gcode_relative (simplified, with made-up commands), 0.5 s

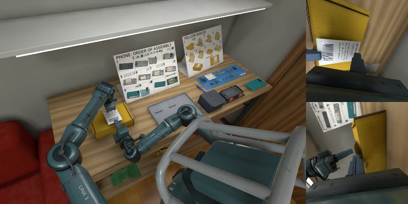R 546 88 81, 99 0 -13, -13 1 -99, 0. L 645 94 104, 34 -3 -94, 94 0 34, 0. Base. Camera 64 186 792, 55 -36 -75, -48 -87 6

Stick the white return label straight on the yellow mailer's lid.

T1 G91 G1 X-1.4 Y-0.1 Z1.5 A0.0 B0.0 C0.0 S13.1
T2 G91 G1 X-1.5 Y-5.0 Z-27.1 A0.8 B0.3 C0.7 S1.4
